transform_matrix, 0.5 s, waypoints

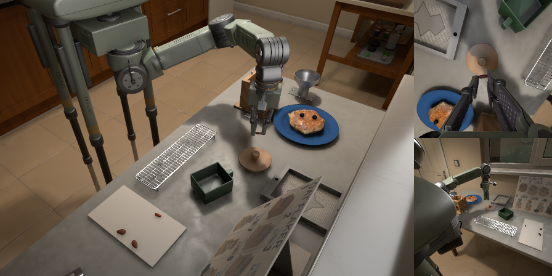R 699 138 120, 0 0 -100, -86 -51 0, 17. Base. Camera 1089 -464 711, -53 52 -67, 69 72 1
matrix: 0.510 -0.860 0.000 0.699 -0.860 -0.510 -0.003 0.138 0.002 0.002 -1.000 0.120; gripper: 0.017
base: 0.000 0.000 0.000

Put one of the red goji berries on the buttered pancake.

matrix: 0.467 -0.884 -0.003 0.740 -0.884 -0.467 -0.001 0.332 0.000 0.003 -1.000 0.107; gripper: 0.015
